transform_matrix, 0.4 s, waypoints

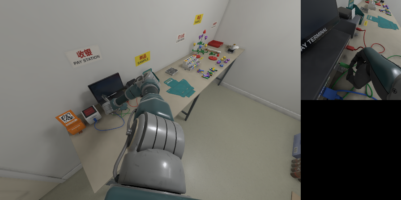R 378 -594 849, 32 -25 -91, -64 -77 -1, 0, tips 17 37 106, 19 53 108, 7 44 66, -10 40 59, -21 39 54. Base. Head -83 48. Camera 61 -85 1545, 8 -67 -74, -99 -12 0
matrix: 0.701 -0.635 0.324 0.378 -0.584 -0.772 -0.252 -0.594 0.410 -0.012 -0.912 0.849; gripper: 0.000; thumb: 0.017 0.037 0.106; index: 0.019 0.053 0.108; middle: 0.007 0.044 0.066; ring: -0.010 0.040 0.059; little: -0.021 0.039 0.054
base: 0.000 0.000 0.000
head: -1.452 0.829

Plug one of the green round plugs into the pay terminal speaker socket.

matrix: 0.702 -0.634 0.324 0.382 -0.583 -0.773 -0.251 -0.599 0.410 -0.012 -0.912 0.849; thumb: 0.019 0.052 0.098; index: 0.023 0.038 0.098; middle: 0.007 0.045 0.063; ring: -0.010 0.041 0.057; little: -0.021 0.040 0.052
